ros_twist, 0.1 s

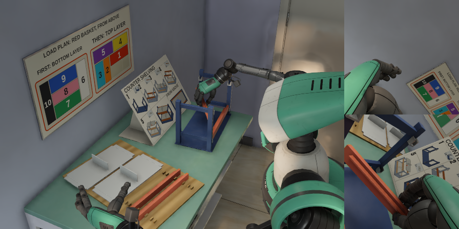R 339 -670 938, 18 -6 -98, 87 47 14, 8, tips 16 35 124, 20 59 125, 4 56 125, -12 55 121, -27 56 110. L 573 185 1191, 17 -98 5, -98 -17 6, 96, tips 15 12 123, 21 -106 124, 4 -106 125, -13 -107 122, -28 -104 102. Base. Camera 314 899 1886, 9 -84 -54, -99 -10 -2

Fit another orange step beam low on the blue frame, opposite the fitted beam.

right_twist: {linear: {x: 0.016, y: -0.017, z: -0.036}, angular: {x: -0.04, y: -0.30, z: -0.62}}
right_gripper: {position: 0.000}
right_thumb: {thumb_x: 0.000, thumb_y: 0.000, thumb_z: 0.000}
right_index: {index_x: 0.000, index_y: 0.000, index_z: 0.000}
right_middle: {middle_x: 0.000, middle_y: 0.000, middle_z: 0.000}
right_ring: {ring_x: 0.000, ring_y: 0.000, ring_z: 0.000}
right_little: {little_x: 0.000, little_y: 0.000, little_z: 0.000}
left_twist: {linear: {x: 0.000, y: 0.000, z: 0.000}, angular: {x: 0.00, y: 0.00, z: 0.00}}
left_gripper: {position: 0.096}
left_thumb: {thumb_x: 0.000, thumb_y: 0.000, thumb_z: 0.000}
left_index: {index_x: 0.000, index_y: 0.000, index_z: 0.000}
left_middle: {middle_x: 0.000, middle_y: 0.000, middle_z: 0.000}
left_ring: {ring_x: 0.000, ring_y: 0.000, ring_z: 0.000}
left_little: {little_x: 0.000, little_y: 0.000, little_z: 0.000}
cmd_vel: {linear: {x: 0.000, y: 0.000}, angular: {z: 0.00}}
